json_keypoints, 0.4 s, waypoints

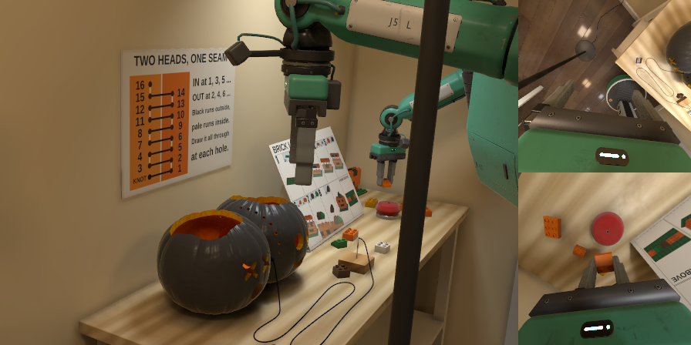R 190 -712 867, 0 -2 -100, 88 48 0, 30. L 566 418 1164, 0 0 -100, 0 -100 0, 110. Base. Camera 636 1219 1345, -2 -97 -24, -100 1 5
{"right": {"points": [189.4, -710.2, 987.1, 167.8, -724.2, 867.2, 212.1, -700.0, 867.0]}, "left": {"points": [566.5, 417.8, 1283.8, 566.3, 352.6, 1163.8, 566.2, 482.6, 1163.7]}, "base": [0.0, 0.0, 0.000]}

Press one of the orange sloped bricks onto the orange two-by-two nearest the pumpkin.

{"right": {"points": [251.1, -788.4, 998.1, 229.4, -792.6, 878.4, 270.3, -791.4, 877.9]}, "left": {"points": [566.6, 417.8, 1283.8, 566.4, 352.5, 1163.9, 566.3, 482.5, 1163.7]}, "base": [0.0, 0.1, 0.000]}
